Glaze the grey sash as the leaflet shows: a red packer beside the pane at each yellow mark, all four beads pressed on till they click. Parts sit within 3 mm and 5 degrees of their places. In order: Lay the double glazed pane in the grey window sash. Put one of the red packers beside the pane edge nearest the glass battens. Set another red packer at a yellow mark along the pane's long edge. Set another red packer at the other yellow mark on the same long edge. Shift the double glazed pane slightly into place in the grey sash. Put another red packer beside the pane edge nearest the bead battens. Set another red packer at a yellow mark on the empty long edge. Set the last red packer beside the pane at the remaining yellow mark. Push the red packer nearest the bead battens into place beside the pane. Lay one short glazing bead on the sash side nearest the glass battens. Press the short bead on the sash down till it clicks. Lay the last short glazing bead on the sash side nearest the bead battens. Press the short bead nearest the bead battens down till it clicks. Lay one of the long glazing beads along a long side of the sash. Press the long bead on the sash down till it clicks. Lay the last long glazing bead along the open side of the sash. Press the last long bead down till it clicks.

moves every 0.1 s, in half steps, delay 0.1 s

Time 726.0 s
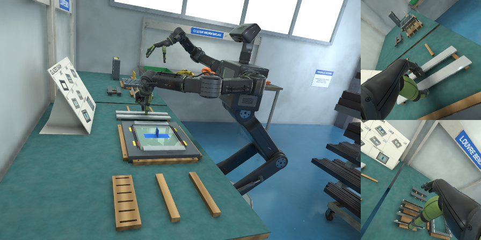C519 R461538647483599497403483483096t515488623i521606624m504606625r487607622l472604602e533528709 L462598548500600502531502405040t515480625i524425626m507426625r490460566l479460559e533543488

hold
hold
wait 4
L503498496
hold
hold
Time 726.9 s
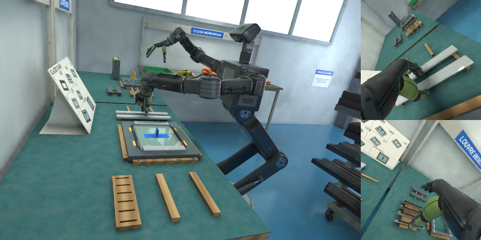C519 R461538647483599497403483483096t515488623i521606624m504606625r487607622l472604602e533528709 L462598548500600502531502405040t515480625i524425626m507426625r490460566l479460559e533543488

hold
L500508500500500502500
L498518502500502502500
L498524500
L500522500
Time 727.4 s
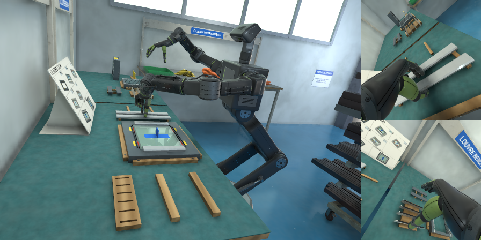C519 R461538647483599497403483483096t515488623i521606624m504606625r487607622l472604602e533528709 L461602548499600502530503405040t515480625i524425626m507426625r490460566l479460559e532545489

L502516500
L502508498
L502502498
hold
hold
Lt500494500i500507500m500504501
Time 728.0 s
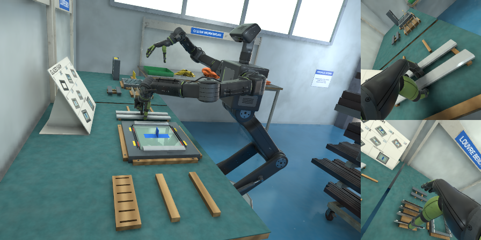C519 R461538647483598497403483483096t515488623i521606624m504606625r487607622l472604602e533528709 L461605548499600502530503405040t515480625i524425626m507426625r490460566l479460559e532547489

hold
Lt500494499i500507499m500505500
Lt500495500i500502500m500506500
Lt499500500m500506500
Lt500497499i500503499m500501499
